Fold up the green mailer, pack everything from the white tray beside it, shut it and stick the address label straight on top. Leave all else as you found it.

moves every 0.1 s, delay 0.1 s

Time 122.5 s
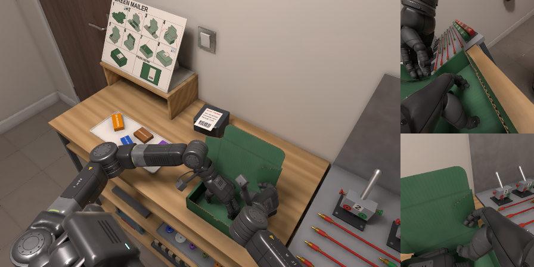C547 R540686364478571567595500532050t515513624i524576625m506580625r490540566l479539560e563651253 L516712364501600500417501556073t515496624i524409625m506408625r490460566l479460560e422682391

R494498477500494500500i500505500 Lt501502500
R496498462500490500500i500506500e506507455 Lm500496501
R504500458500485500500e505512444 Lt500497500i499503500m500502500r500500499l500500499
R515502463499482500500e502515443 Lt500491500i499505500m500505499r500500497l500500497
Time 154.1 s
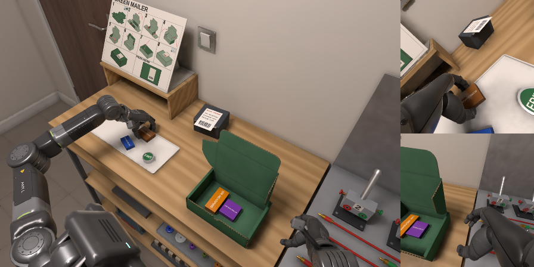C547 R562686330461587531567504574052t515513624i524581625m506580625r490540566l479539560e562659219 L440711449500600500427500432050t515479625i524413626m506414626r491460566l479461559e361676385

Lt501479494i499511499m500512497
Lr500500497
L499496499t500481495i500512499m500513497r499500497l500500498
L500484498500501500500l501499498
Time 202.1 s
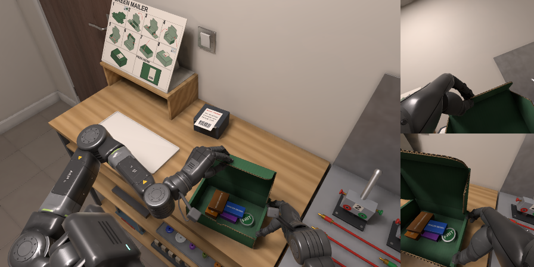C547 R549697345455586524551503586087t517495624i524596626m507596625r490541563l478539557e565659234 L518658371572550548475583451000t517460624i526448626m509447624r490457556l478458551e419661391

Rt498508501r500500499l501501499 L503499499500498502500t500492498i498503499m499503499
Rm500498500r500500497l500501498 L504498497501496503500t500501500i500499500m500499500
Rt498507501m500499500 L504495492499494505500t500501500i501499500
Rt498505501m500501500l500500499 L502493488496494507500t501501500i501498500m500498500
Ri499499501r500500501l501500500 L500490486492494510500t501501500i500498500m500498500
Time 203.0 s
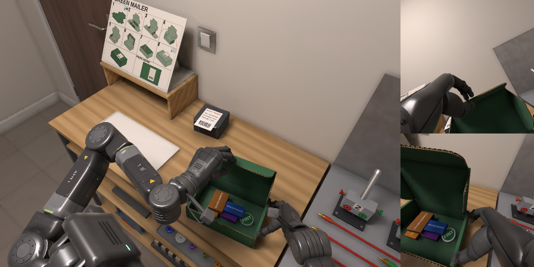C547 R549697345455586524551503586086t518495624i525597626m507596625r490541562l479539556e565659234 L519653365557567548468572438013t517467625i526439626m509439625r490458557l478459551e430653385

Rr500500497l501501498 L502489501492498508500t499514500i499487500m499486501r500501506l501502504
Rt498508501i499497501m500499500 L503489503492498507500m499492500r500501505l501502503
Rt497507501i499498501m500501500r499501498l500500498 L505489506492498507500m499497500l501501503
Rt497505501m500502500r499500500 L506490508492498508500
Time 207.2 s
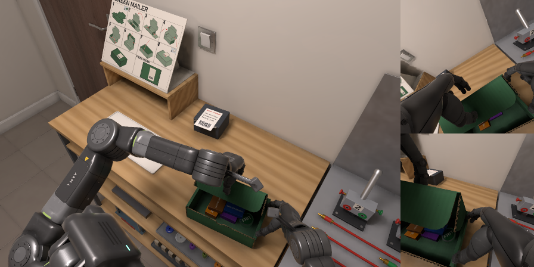C547 R549697345455586524551503586086t518495625i525597625m507595625r490541562l478540556e565659234 L522671360505600502454505411050t515486624i524421626m507421625r490460566l479461559e439639374

Rt498508501i499496501m500499500r500501497l501501498 L490529483516500492500
Rt497506501i499497500m500501500l500500499 L491529486517500492500
Rt497505501i499498500m500502500r499500500 L493527490517500492500t499498500
Rt497504500r500499502l500499501 L494526492517500491500t499497500e513502492
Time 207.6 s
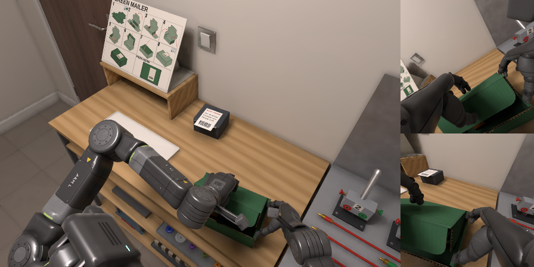C547 R549697345455586524551503586085t518495624i525597625m507594625r490542559l479541554e565659234 L518682354515596522456527414052t515488624i524421626m507421625r490460566l479461559e439640374

Rm500502500r500499503l501499502 L496520495513500492500t499496500e511500492
Rt497503500l501499503 L498511498508500496500e508501495
Ri498498501r500500502 Lt501496500e504501498
R495514500r500500502l500500502 Lt501496500
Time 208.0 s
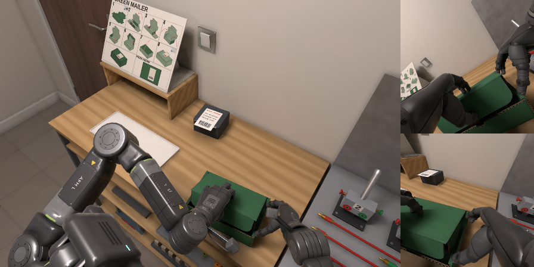C547 R549697345455586524551503586087t518496624i525598625m507596625r490541562l479539556e565659234 L517688352522591536458542420052t514487624i524421626m507421625r490460566l479461559e443640372

Rr500500502 Lt501495500
Rm500501500 L500501503501500499500
Rr500500501l500500501 L498504504503501497500
L497508505506503496500t502495500
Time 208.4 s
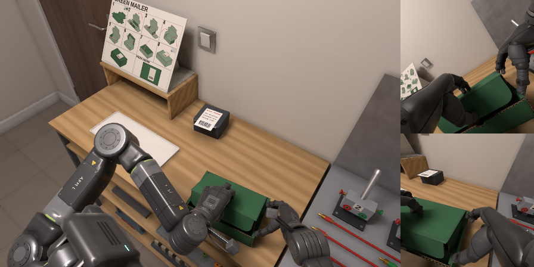C547 R549697345455586525551502586087t518496624i525598625m507596625r490541564l479539558e565659234 L517688352523590536458543420051t514486624i524421626m507421625r490460566l479461559e443640372

Rt497502501r500500501 L497510504
L498509503501501500500
Ri498497500 L498505499493500504500
R496512500t498504500i498496500m500499500 L496503495486500508500t500496500i499500500
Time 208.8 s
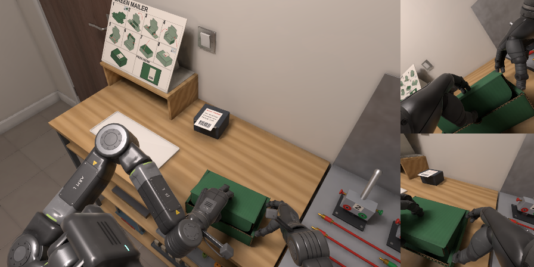C547 R549697345455586525551502586087t518496625i526599625m507597625r490541565l478539558e565659234 L516691353526589539457546423051t516486625i524420626m507420625r490460566l479461559e443642373

R497509500499500500500t498508501i498494501m500497500r500500498l501500499 L496502494483500509500m499502500e494504507
R499505500t497509501m500496500r500500497l501501497 L496504494483500509500
R499500500500500500500t497507501i498495501m500498500 L496504495485500508500t499502500
R499494499t498505501i498496501m500501500r500500497l500500498 L497506495487500508500t499503500m500505499
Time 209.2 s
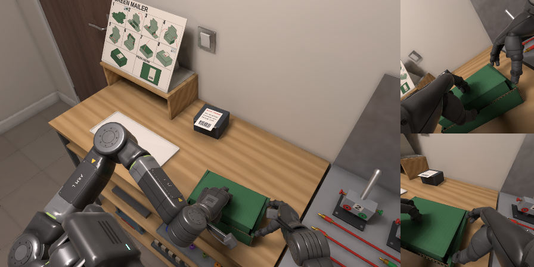C547 R549698345455586525551502586083t517498625i526598625m507593625r490541563l479540556e565660234 L515693350515597520453525415048t516482624i523420626m506418626r490460566l479461559e441643375

R502487496499501500500t499496499i498499500m500504500r500499503l500499503 L497507496490500506500
R507479492498502499500l500499504 L497509497493500504500t500502500m500505499
R511475490r500499503 L497510498m500504500
R511477491498502499500i500501500r500500502 L498511498
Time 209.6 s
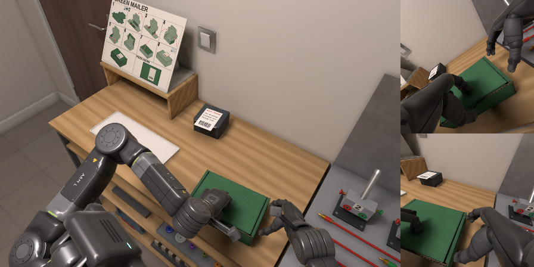C547 R551692344456586525553503585084t515497624i524596625m507597625r490540565l479539559e565659233 L514695349508599508452511413049t515485624i523420626m506421625r490460566l479461559e440646377

R507485494 L498510499
R502493498 L499507500
L499507500m500501501
L499507500
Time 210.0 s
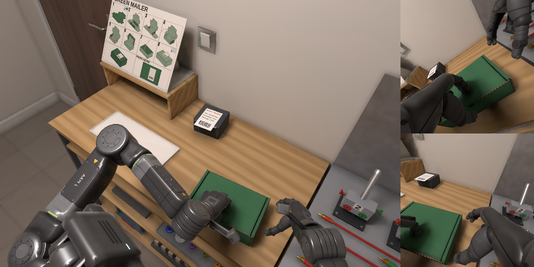C547 R553687342457587524554503584086t515497624i524597625m507597625r490540566l479539559e564657231 L514697348509599509452512413049t515485624i523421626m506422624r490460566l479461559e440648377

Li501500500m500500501
hold
Lm501499502
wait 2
R501495501501494498500t500507500i500495500m500495500e500497502 L499493499t500494500i500506500m500504502
R503490503501488496500t500512500i500489500m500489500 L498479502499500500500t500489500i500511500m500510501
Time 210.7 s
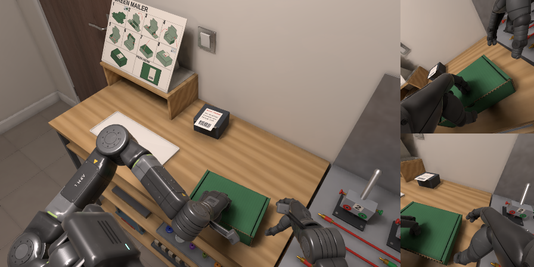C547 R553688342456587524554504584085t515497624i524597625m507597625r490540566l479539559e564657231 L514697348509599509452512413049t515485624i524421625m507423624r490460566l479461559e441648377

R502489505502483494500t500513500i500489500m500488500 L495471515502501497500t500488500i500512500m500512500
R499493505502481493500t500512500i500489500m500488500 L491473531507501493500t500496499i500502499m500502499
R498496506502480492500t500512500i500488500m500488500 L487483547511502490500t501487497i499506499m500506498r500500498l500500499
R499497507502481492500t500499500i500497500m500496500 L486491554514502488500t500498500i500502500m500502500r499500500l500500501e456503521
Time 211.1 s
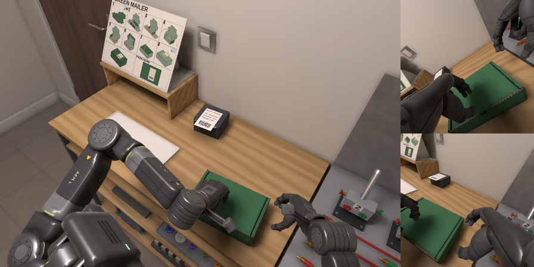C547 R555685343459590517534498594056t515512624i524583626m507582626r490540566l479539559e565657234 L512688356514598514452519415028t515475624i524431625m507431625r490460566l479461559e435644379

R500497507502481493500t501507499i500497499m500496499r500501499l500500499e502503517 L485497558515502487500t500493498i499505499m500505499r500500499l500500499e453509521
R500497507502481493500t500499500i500497500m500497500r500501500l501500500e501502518 L485498558515503487500t499504501i500500501m500499501r500500501l500500501e452512520
R500496506502480493500t500504500i500495500m500496500e500500519 L485499558515503487500t500495499i500503499m500502499l501500500e453518518
R499496506502480493500t500503500i500498500m500498500 L484501558515502487500t501487497i500507499m499506498r500500497l500500498e454521515
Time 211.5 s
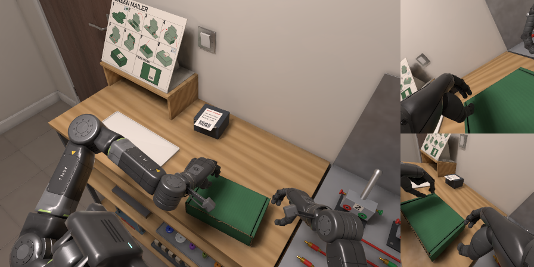C547 R555684346464593509509494599045t515516624i524577625m507576625r490541566l479539559e565658240 L508687378530590531454542422020t515470623i523435625m507435625r490460565l479461559e418647387

R499497505502480493500t501517497i499493499m500493498r500500498l500500498 L484506558515502487500t500501500i500501500m500501500r500500501l501500500e453526514
R499497506502481493500t499500500i500499500m500499500r500499500l499500500 L485510558515502487500t499507502i500497501m500497502r500500501l500500501e456529511
R499498506502481492500t500508499i500494499m500495499r500500499l500500499 L486512558515502487500e460532508
R499497506502481492500t499493501i501502500m500503501r500500501l500500501 L486514558515502486500e464532505
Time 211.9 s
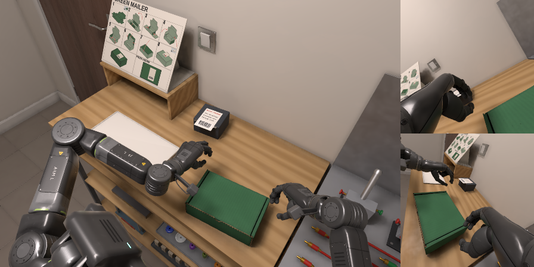C547 R556683348471596503482491598033t515524623i523572625m507572625r490540565l479539559e565658247 L503689401545576547460564434018t515469624i523436625m506436625r490460566l479461559e400655392

R499497506502480492500t500496501 L486516558515503486500e467533503
R499497506502480493500i500503501 L486517558515503487500e473533501
R500497506501480493500 L486516558515502487500e480532500
R500496505502481493500 L487514553514502488500e487528499
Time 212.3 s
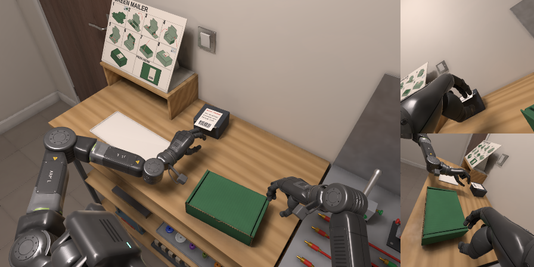C547 R556683350481598500457492590039t515520624i524574625m507574625r490540566l479539559e564658256 L498694424557558558471581449022t514472624i523435625m506434626r490460566l479461560e388667393

R500497504502481493500 L491510535510502492500
R499497504502481493500 L496504515
R499497504501480493500
R499497504502480492500
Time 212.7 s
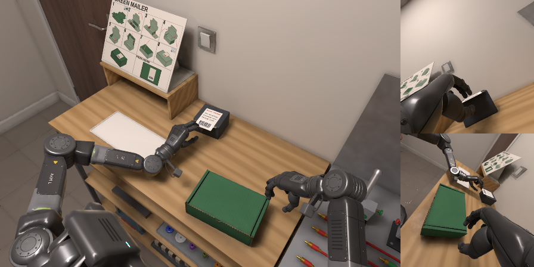C547 R556682352490599498435495576040t515519625i523574625m507574625r490540566l479539559e562657264 L496698436563546562477588459022t514472624i523435625m506434626r490460566l479461560e384675393

R500498505502481492500
R500498504502482493500
R500498503501488496500
R499498500500494498500
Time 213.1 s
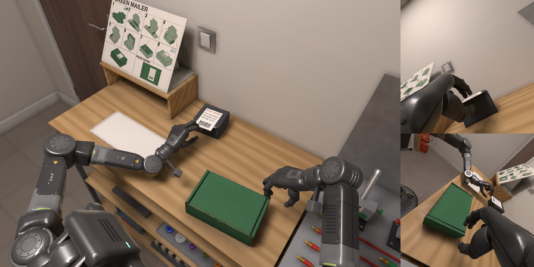C547 R557681354500600500418500557040t515519625i523574625m507574625r490540566l479539559e558656272 L496698436563546562477588459022t514472624i523435625m506434626r490460566l479461560e384675393

hold
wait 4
R500499499 L500498498
hold
R500499498
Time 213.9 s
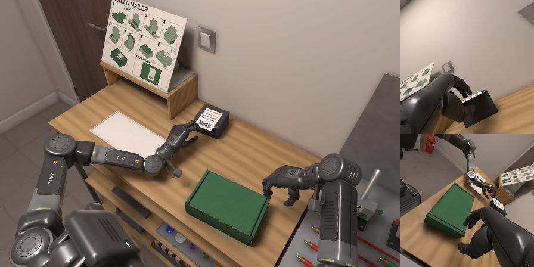C547 R557681354501600499417501555040t515519625i523574625m507574625r490540566l479539559e557655274 L496698436563546562477588459022t514472624i523435625m506434626r490460566l479461560e384675393

L500498498
hold
hold
R500499499 L506499510
L511499520500499500500
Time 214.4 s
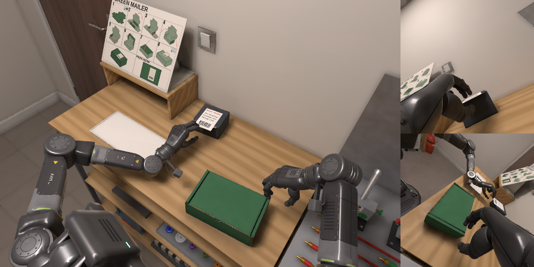C547 R557681354501600499417501555040t515519625i523574625m507574625r490540566l479539559e558655274 L496697435563546562477588459022t514472624i523435625m506434626r490460566l479461560e384675393

L514499525
L512499521e515500502
L508498515e513499502
L505498510e509499501
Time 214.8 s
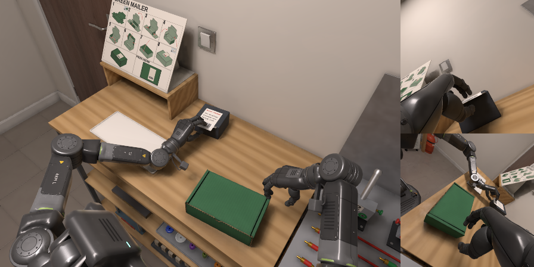C547 R557681354501600499417501555040t515519625i523574625m507574625r490540566l479539559e557656274 L501697444563546563478588458022t514472624i523435625m506434626r490460566l479461560e389676394

L503498505e506500501
hold
hold
hold
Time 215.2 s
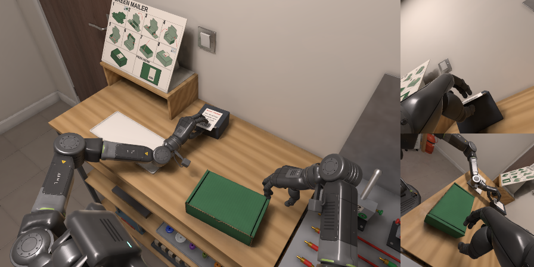C547 R557681354501600499417501555040t515519625i523574625m507574625r490540566l479539559e558656274 L502697447563546563478588458022t514472624i523435625m506434626r490460566l479461560e391675394

hold
Lt501494500i500504500m500505500
hold
Lt500494500i500504500m500506500
Lt500495500i500505500m500506500
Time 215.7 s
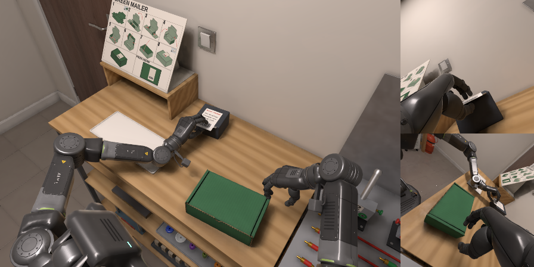C547 R557681354501600499417501555040t515519625i523574625m507574625r490540566l479539559e558656274 L502697446563546563478588458014t515467624i523438625m506439626r490460566l479461560e391675394

Lt500496500m500506500
Lt500496500i500505500m500506500
Lt500495500i500505500m500506500
Lt500499500i500505500m500501499
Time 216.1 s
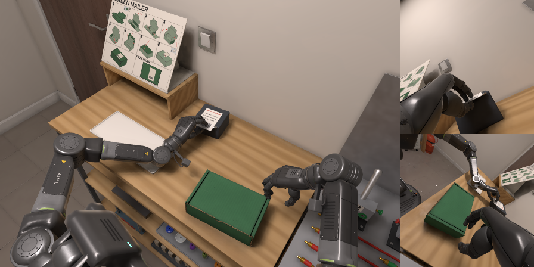C547 R557681354501600499417501555040t515519625i523574625m507574625r490540566l479539559e558656274 L502697446563546563478588458004t515463625i523443625m506444626r490460566l479461560e391675394

Lt500500499i500505500
Lt500492497i500503499m499507497
Lt502480493i498507497m499512495r500500497l500500498
Lt504470487i497511494m499517492
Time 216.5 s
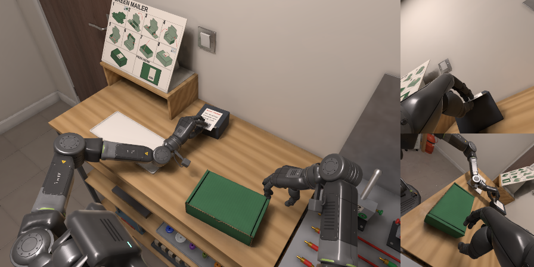C547 R557681354501600499417501555040t515519625i523574625m507574625r490540566l479539559e558656274 L502697447563545563478588458000t515461624i524447625m506445626r490460566l479461560e391675394

Lt504471486i497513493m498518490r500500497l501500497
Lt504473487i497514493r500500497l501499497
Lr500500497
Lr500500497l500500498
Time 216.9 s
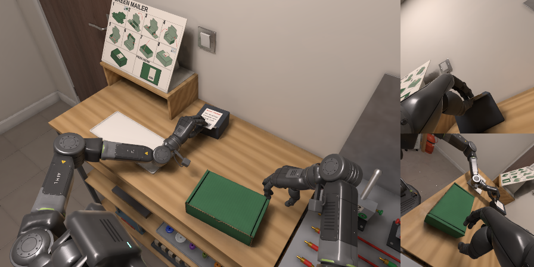C547 R557681354501600499417501555040t515519625i523574625m507574625r490540566l479539559e558656274 L502696447563545563478588459000t516457623i524447625m508446626r490460562l479460556e391675394

Lr500500497l500500498
L500502498l500500498
L500500498r500499497l500499498
L500495498
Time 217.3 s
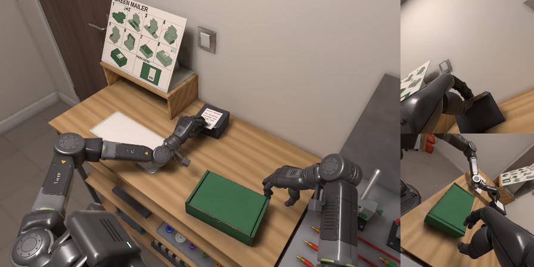C547 R557681354501600499417501555040t515519625i523574625m507574625r490540566l479539559e558656274 L502696447563545564478589459000t516457623i524447625m509446626r490460559l479460553e391675394

L500487497
L499477497r499499499l500499498
L498467495e496485499
L498461495e495480498
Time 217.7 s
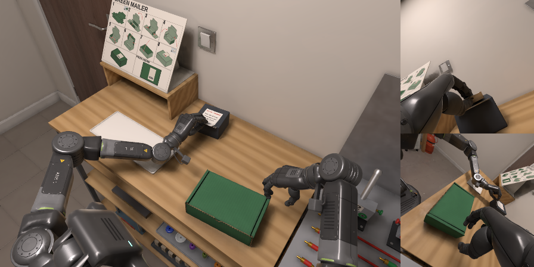C547 R557681354501600499417501555040t515519625i523574625m507574625r490540566l479539559e558656274 L502692447563546563478588458000t516457623i524447625m508448625r490459557l478459551e390674394

L500461491i496514493r500498499e497480498
L502465483e498482498
L506474471e502487499
L509484460e507491500
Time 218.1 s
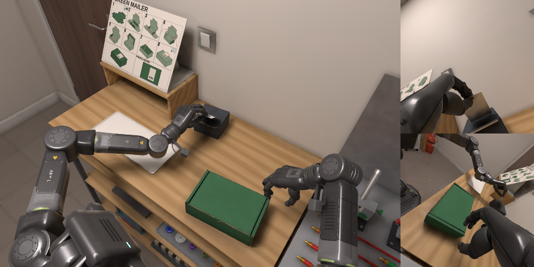C547 R557681354501600499417501555040t515519625i523574625m507574625r490540566l479539559e558656274 L502678442563546563478588458000t516457623i524448625m508448625r490457556l478458551e388666393

L511492453500501500500e512493500
L512496450e514496501
L512497450e517497501
L512499450e522497501
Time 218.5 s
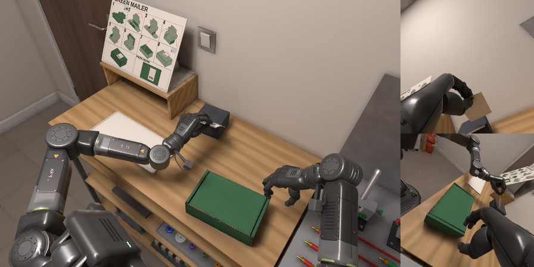C547 R557681354501600499417501555040t515519625i523574625m507574625r490540566l479539559e558655274 L506675425563546562478588458000t516457623i524448625m508448625r490457556l478458551e391663393

L512497451e524495500
L512497450501501500500e527495499
L512497450e530496498
L512498450e533496497
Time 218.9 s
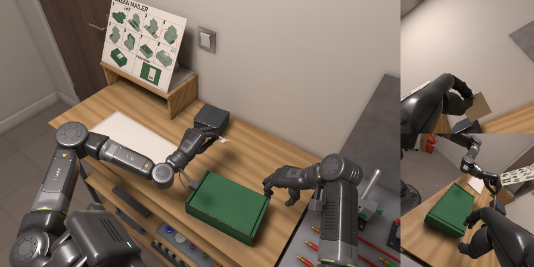C547 R557681354501600499417501555040t515519625i523574625m507574625r490540566l479539559e558656274 L511675407564545562477588459000t516457623i524448625m508448625r490457556l478458551e399661393

L512498451e535495496
L512498451e538497494
L512497450500501500500e539497492
L511497450e541498489
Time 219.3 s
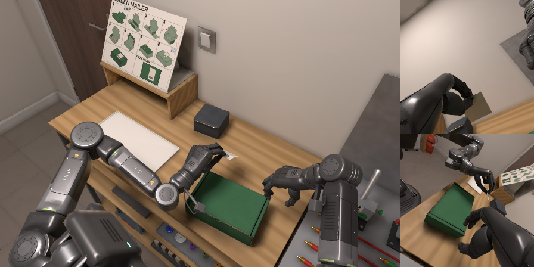C547 R557681354500600499417501555040t515519625i523574625m507574625r490540566l479539559e558656274 L516674388564545562477588459000t516457623i524448625m508448625r490457556l478458551e412660392

L511498450e542498487
L511498451e544499484
L512498451e545500481
L512498451e544500479
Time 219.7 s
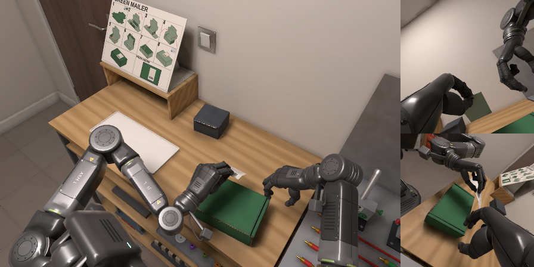C547 R557681354501600499417501555040t515519625i523574625m507574625r490540566l479539559e558656274 L520674370565545562477588459000t516457623i524448625m508448625r490457556l478458551e428659387

L509498460e535499481
L504498478
hold
L498499500
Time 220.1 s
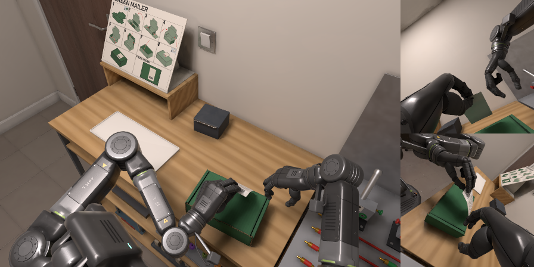C547 R557681354500600499417501555040t515519625i523574625m507574625r490540566l479539559e558656274 L524673357564545562477588460000t516457623i524448625m508448625r490457556l478458551e442658380

hold
L498501499t503478489i496511495m496515492
L497512494500501500500t502482492i497509496m497513493
L494523490t502485494i498508497m497511494
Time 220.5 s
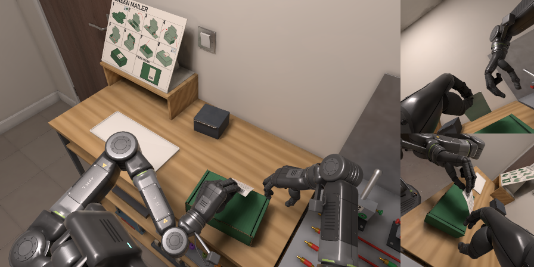C547 R557681354500600499417501555040t515519625i523574625m507574625r490540566l479539559e558656274 L524674357564545562477588459000t516457623i524447625m509448625r490457556l478458551e442658380

L495525491t502487495e509515497
L496519495t501489496i498508497m496509495e506510498
L497513497t501490496i497507497e505507497
L496511496t501491497i498507497m498508496e504510498
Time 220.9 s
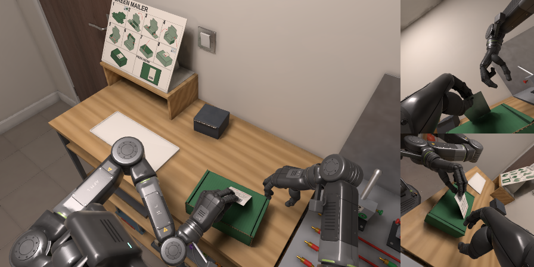C547 R557681354500600499417501555040t515519625i523574625m507574625r490540566l479539559e558656274 L522683354565545561476588460000t516458624i524447625m507448626r490457556l478458551e445663379

L496511494m500507497e503519500
R495500501 L496510494t502491497m500506497e501528502
R480506511 L496510495t501491497i498506498e499534503
R462512521e496503511 L496510496e498534503
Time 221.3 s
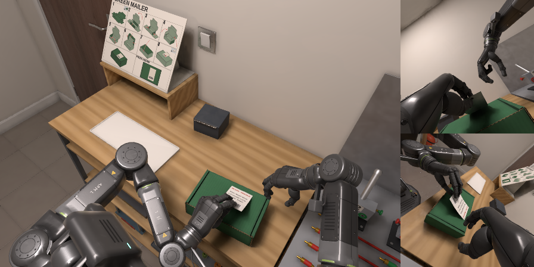C547 R556681354500600499417501555040t515519625i523574625m507574625r490540566l479539559e558656274 L521687352565546561476588459000t516458624i524447625m506448626r490457556l478458551e446669379

R449516528e493504516 L496510497e498530501
R449516528e492504518 L496509498t501492497e498523500
R456518524 L497505498500500499500
R467521518
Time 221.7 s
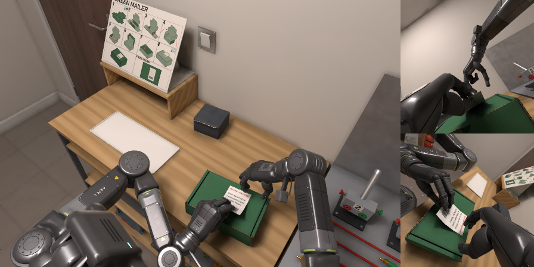C547 R539687364501600499417501555040t515519625i523574625m507574625r490540566l479539559e555657279 L520691351565546561476588459000t516458624i523447625m506448626r490457556l478458551e445680380

R478520512
R486519507
R492516503
R496513501 L499499499
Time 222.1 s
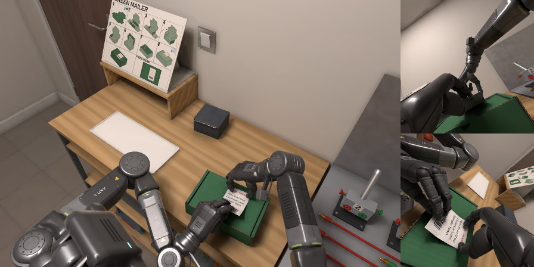C547 R531695369501600499417501555040t515519625i523574625m507574625r490540566l479539559e554660283 L520691351565545561477588459000t516459624i523447625m506448626r490457556l478458551e445682380

R499509499i500501500
hold
Ri501502500
Rt501502500m500502501
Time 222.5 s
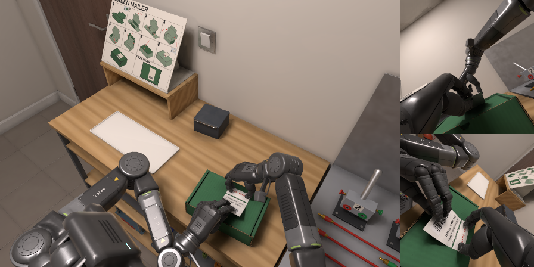C547 R531696369501600500417500556039t515518624i523573625m506573625r490540566l479539559e554661283 L520691351565545561477588459000t515459624i523447625m506448626r490457556l478458551e445682379

Ri501503500
Lt500496499i500503499m500503499
Ri500503501 L499498500500499500500t501500500i500500501m500501500e500505500
Rm500503502 L500497501t500501500i500499500m500499500e499508500
L500496501t500502500i500498500m500498500e498509500
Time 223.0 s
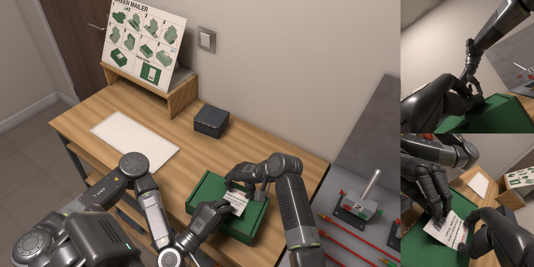C547 R531696369501600500417501555040t515519624i524574625m506573625r490540566l479539559e554661283 L520691351565545561477588459000t516459624i524447626m506448626r490457556l478458551e445682379

Rt501503500 L500495501t500502499i500497499m500497499e497508501
L500495501t500503500i500497500m500497500e498508501
Rm500504502 L500496501t500509500i500492500m500490500r500502504l500501503e498507501
Rt501503500 Lt500510500m500492500r500501503
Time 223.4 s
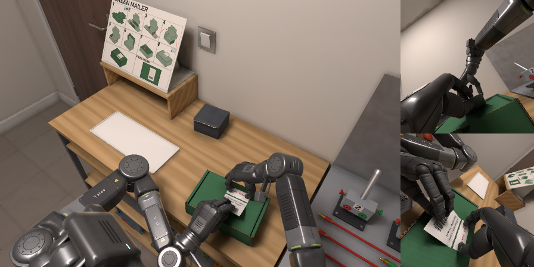C547 R531695369500600500417500555040t515519624i524574625m506573625r490540566l479539559e554662283 L521690351564545562477588459003t515463624i523444625m506445626r490457556l478458551e445686379

Lt500510500r500502507l501502506
Rm500504502 Lt500507500r500501504l501501503
Rt501503500 Lr500500504l500500502
Rm500505502 Lt501501500r500500502l500500502
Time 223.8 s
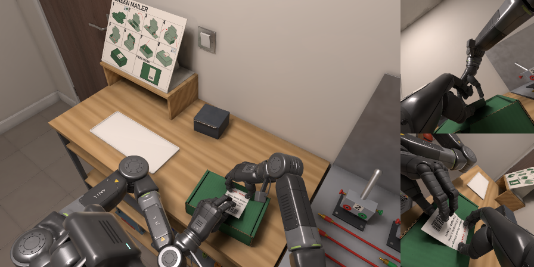C547 R531695369500600500417500555040t515519624i524574625m506573625r490540566l479539559e554662283 L521690351564545562477588459021t515474624i523438625m506437626r490459562l479460556e444686380

Rt501504500 Lr500500502
L498499501t501498501r500500502
Lt501497501r500500502l500500502
Lt501497500r500501501
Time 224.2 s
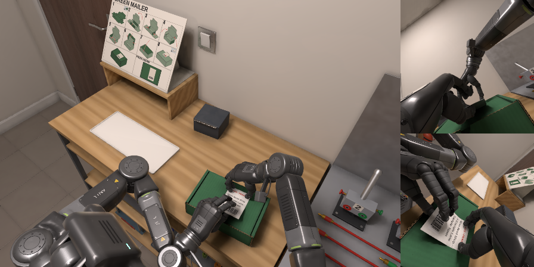C547 R531695369500600500417500555040t515519624i524574626m506573625r490540566l479539559e554662283 L521690351564545562477588459023t515475624i523437625m506437626r490459565l478460558e444686380

Ri500501500m500505502 Lt500497500r500501501l501500501
Rt502504500
Lt499498500
hold
